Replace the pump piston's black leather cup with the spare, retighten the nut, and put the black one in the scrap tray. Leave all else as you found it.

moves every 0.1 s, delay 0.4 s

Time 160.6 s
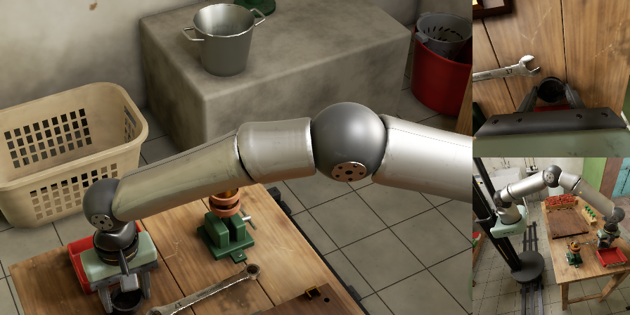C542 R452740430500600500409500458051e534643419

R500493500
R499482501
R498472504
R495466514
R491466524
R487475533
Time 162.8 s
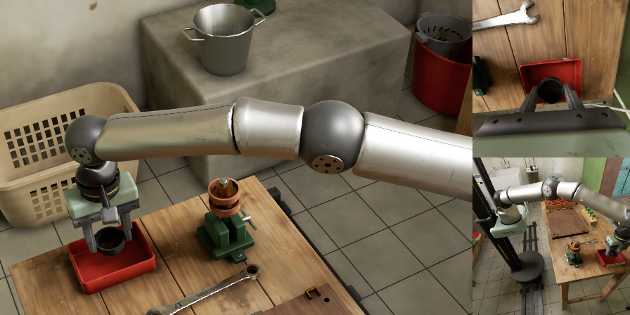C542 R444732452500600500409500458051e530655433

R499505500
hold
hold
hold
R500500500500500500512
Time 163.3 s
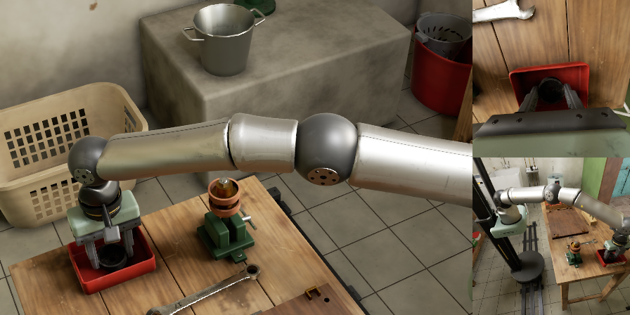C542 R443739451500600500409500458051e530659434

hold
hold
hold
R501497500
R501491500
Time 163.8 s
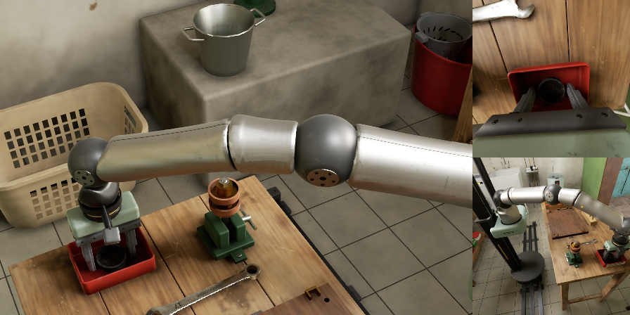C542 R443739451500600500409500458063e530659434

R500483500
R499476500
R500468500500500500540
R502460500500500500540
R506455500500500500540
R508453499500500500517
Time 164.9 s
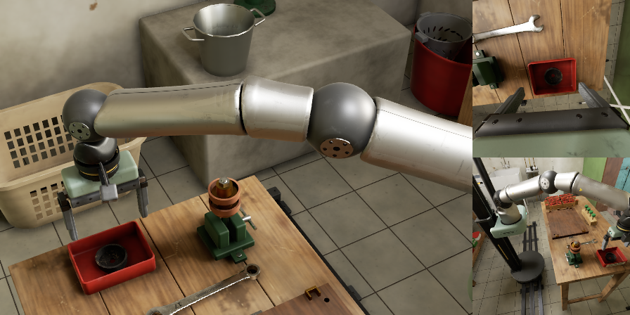C542 R446711451499600500409499458110e535639432

R512479498
R507489499
R503495500
R500499500
hold
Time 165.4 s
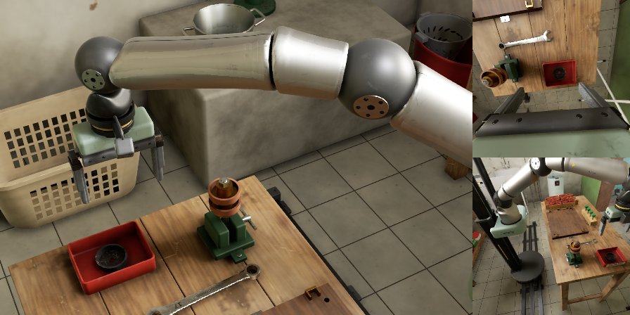C542 R455691450499600500409499458110e543623429

hold
hold
hold
hold
hold
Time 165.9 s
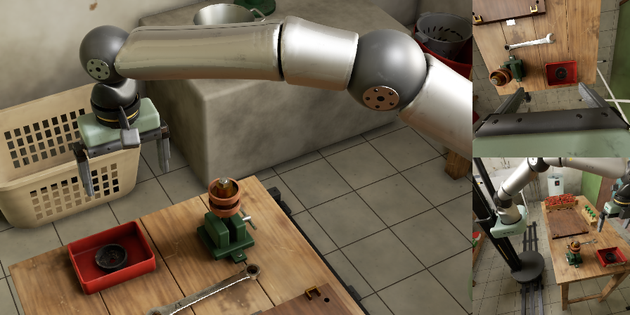C542 R456689449500600500409500458110e544623429

hold
hold
hold
hold
hold
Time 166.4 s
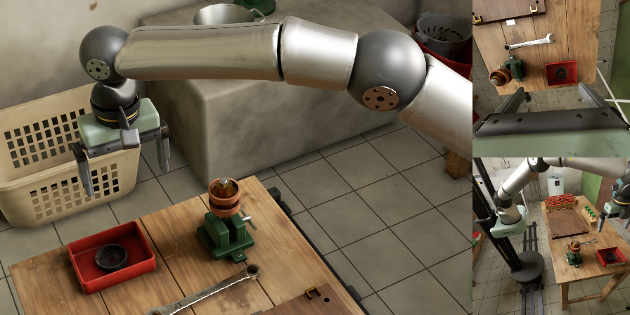C542 R456689449500600500409500458110e544623429

done
